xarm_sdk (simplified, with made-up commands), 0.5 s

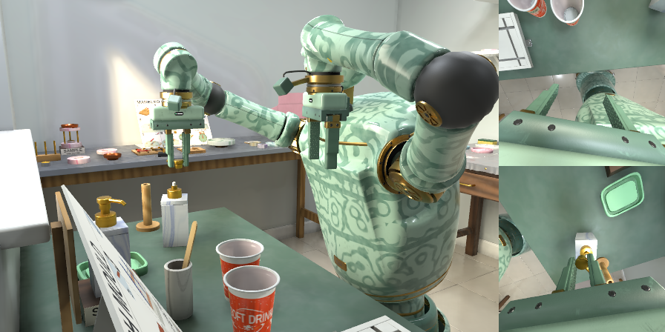R 564 -45 997, 1 0 -100, 100 2 1, 21. L 331 181 1029, 0 0 -100, -17 -99 0, 84. Base. Camera 712 852 1171, -32 -92 -20, -94 33 0
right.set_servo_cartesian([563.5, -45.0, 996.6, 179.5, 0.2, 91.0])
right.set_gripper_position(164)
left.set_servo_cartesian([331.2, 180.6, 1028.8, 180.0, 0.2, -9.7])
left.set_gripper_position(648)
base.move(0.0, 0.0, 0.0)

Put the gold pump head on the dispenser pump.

right.set_servo_cartesian([571.4, -58.0, 975.0, 179.5, 0.2, 92.5])
right.set_gripper_position(0)
left.set_servo_cartesian([331.3, 180.9, 1028.7, 180.0, 0.2, -9.7])
base.move(0.2, -0.1, 0.0)
